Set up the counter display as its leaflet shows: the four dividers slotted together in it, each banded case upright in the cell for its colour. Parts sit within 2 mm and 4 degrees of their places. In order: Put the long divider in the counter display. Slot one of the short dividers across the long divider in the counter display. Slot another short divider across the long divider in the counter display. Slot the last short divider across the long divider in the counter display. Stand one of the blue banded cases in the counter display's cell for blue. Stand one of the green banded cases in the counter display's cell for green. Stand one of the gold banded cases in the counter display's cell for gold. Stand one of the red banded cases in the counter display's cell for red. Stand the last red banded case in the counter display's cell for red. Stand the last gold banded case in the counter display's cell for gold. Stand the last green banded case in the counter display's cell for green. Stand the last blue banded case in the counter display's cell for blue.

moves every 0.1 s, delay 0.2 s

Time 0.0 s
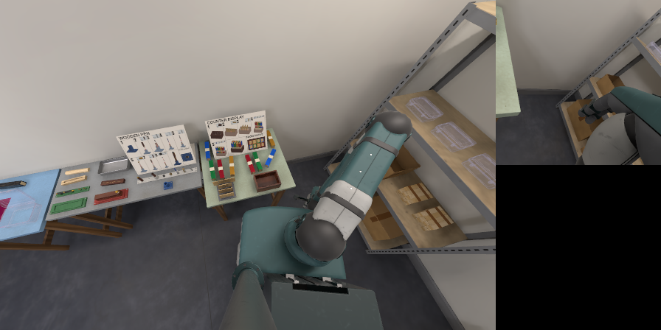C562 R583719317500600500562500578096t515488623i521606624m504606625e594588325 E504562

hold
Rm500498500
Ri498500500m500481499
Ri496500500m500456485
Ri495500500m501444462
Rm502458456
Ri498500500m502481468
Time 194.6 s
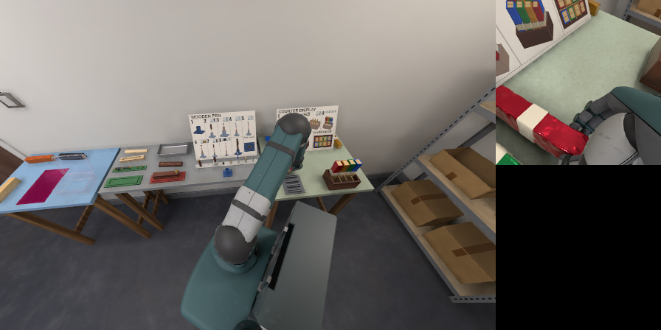C550 R563701413461587530592533523027t516527624i523569626m506568625e531576346 E436550

R474448491500480490500
R466451489499474487500i499492498
R463454489499472485500
R463456489499471484500
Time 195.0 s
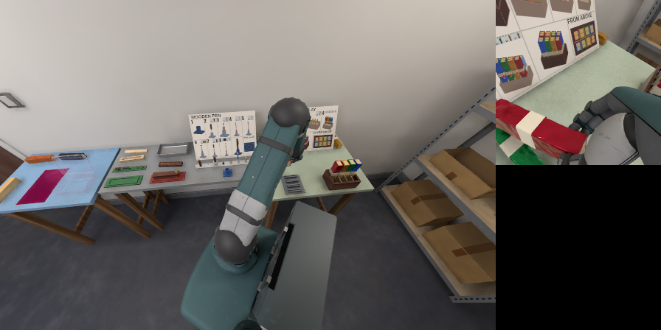C550 R556681410465591523588523541025t516527624i523568625m506567625e524560337 E436550

R462456489499471484500
R461457488499471483500
R461457488500471483500
R461459489500472483500
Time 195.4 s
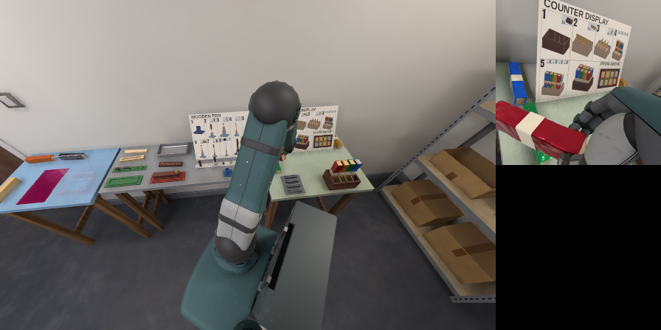C550 R543662404481598511568505573025t516527624i523568625m506567625e512545324 E436550

R461462490500472483500
R462470493500473483500
R462479496501473483500
R463489501501473483500
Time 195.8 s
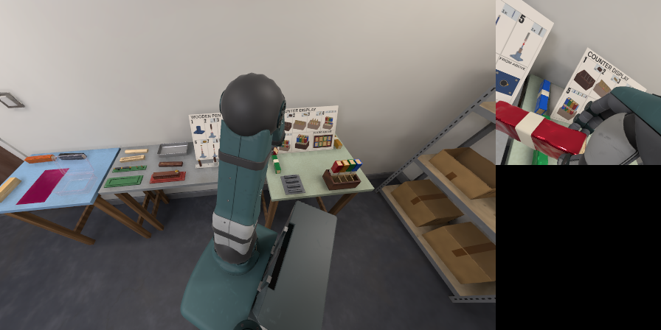C550 R527645398506599508529490595025t516527624i523568625m506567625e499534305 E436550

R463497504502473482500
R463504506502474482500
R463508508503475483500
R463511509504475483500
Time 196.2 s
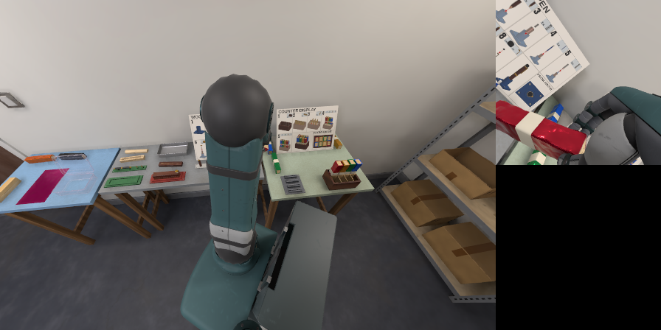C550 R514643399527595517488486598025t516527624i523568625m506567625e495533301 E436550

R463513509504475482500
R464514508505476481500
R464513508506476481500
R463514508506477481500
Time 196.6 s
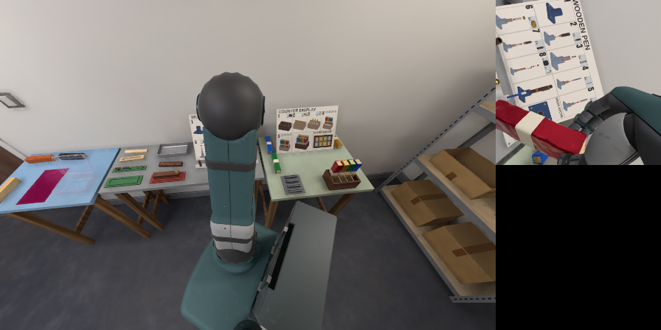C550 R501647403542584535451489587025t516527624i523568625m506567625e492535307 E436550

R463514508507477481500
R466513507507480482500
R471511506507483485500
R478508504505487488500
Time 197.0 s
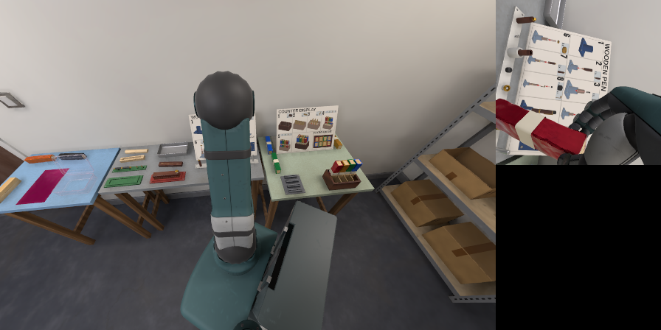C550 R487652407549566557425499566025t516527624i523568625m506567625e488538316 E436550

R484505502504491492500
R491502501502495496500
hold
hold
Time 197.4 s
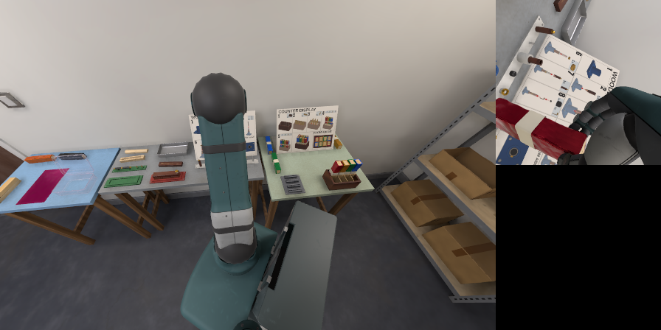C550 R481654409548557567417505555025t516527624i523568625m506567625e486540320 E436550

hold
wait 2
R500500500t500515496i500493498 B496500503
B488500509
B479500516
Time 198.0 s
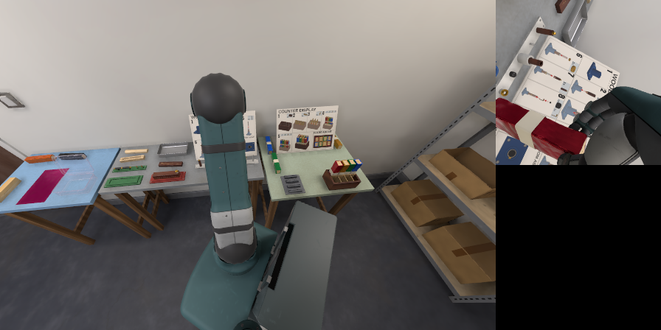C550 R480654409548557567417506555025t516527624i523568625m506567625e486540321 E436550

B470499522
B462499528
B454499533
R500499499 B447498538
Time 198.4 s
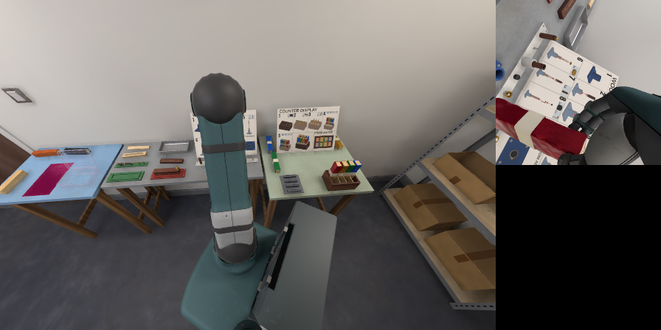C550 R480654409548557567417506555025t515527624i524567625m507567625e486540321 E436550

B441498544
R500500499 B436497547
B432497550
B429497552
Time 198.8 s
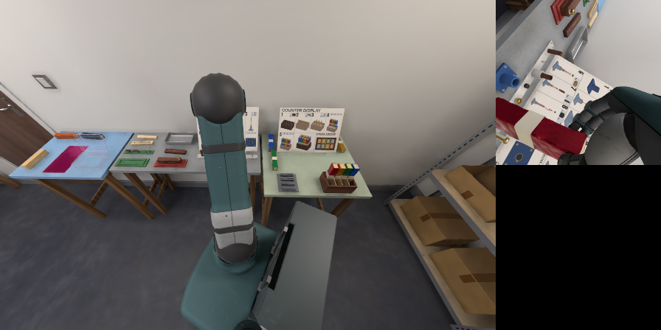C550 R480654409548557567417506555025t515527624i524567625m507567625e488540319 E436550

B428496553
B427496555
B427496554
B428497551
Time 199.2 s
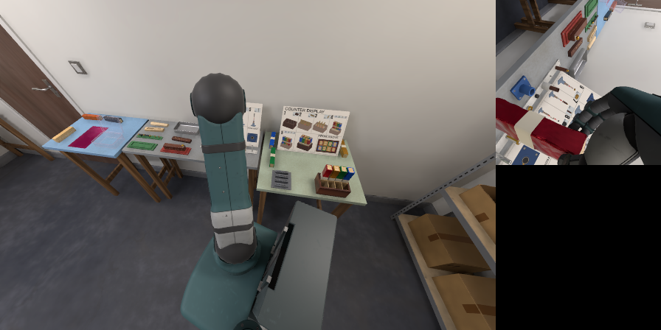C550 R480654409548557567417506555025t515527624i524567625m507567625e488540319 E436550

B431497550
B435497548
B439497546
B444497541
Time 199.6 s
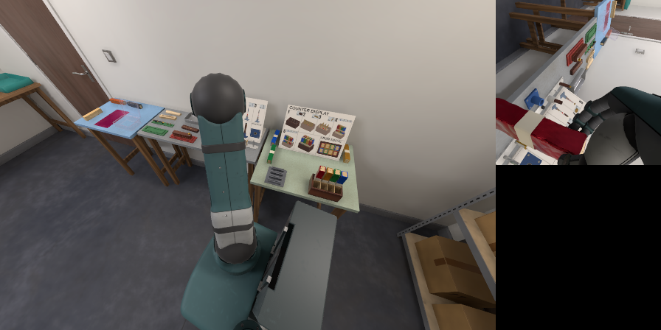C550 R480654409548557567417506555025t515527624i524567625m507567625e485540321 E436550

B451498535
B459498528
B467499523
R499500501 B475499518
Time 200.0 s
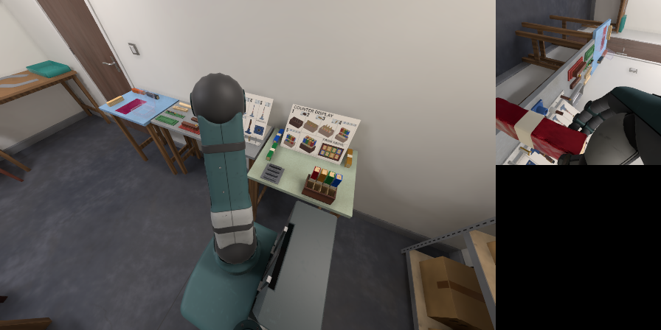C550 R480654409548557567416506555025t515527624i524567625m507567625e485540321 E436550

R501500501 B484499511
R500500501 B493499505
B495499502
B490499502
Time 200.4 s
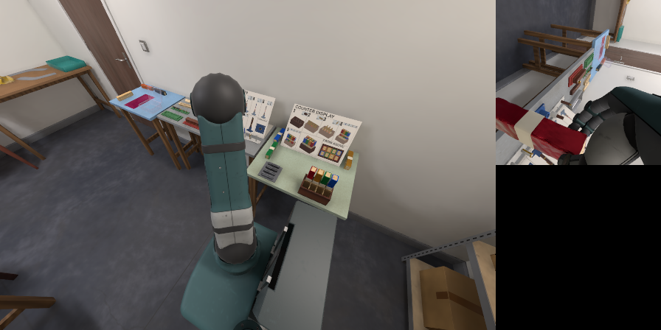C550 R480654409548557567417506555025t515527624i524567625m507567625e485540321 E436550

B481499502
Rt502515496m499491497 B472499499
B463500497
B455500495
